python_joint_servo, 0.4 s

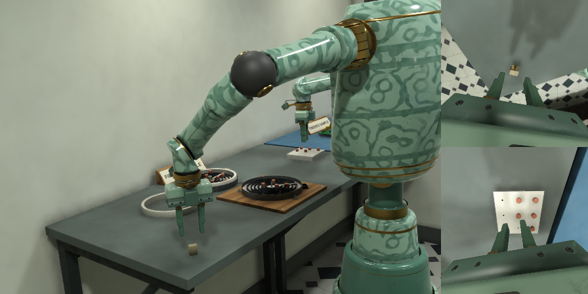R joints 37 61 -46 85 96 -95 37, 429 -455 82, -1 0 -100, 13 -99 0, 24. L joints 83 76 -118 93 100 -60 -9, 363 490 68, 1 0 -100, -71 -70 -1, 40. Torso joints 409. Base. Camera -312 1421 551, 51 -83 -23, -86 -51 -7
right.servo_j([0.640, 1.067, -0.803, 1.475, 1.667, -1.660, 0.640])
right.gripper.move(0.024)
left.servo_j([1.451, 1.329, -2.060, 1.629, 1.741, -1.047, -0.160])
left.gripper.move(0.040)
torso.move(0.409)
base.move(0.000, 0.000, 0.000)

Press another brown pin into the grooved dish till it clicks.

right.servo_j([0.626, 1.039, -0.800, 1.403, 1.629, -1.613, 0.571])
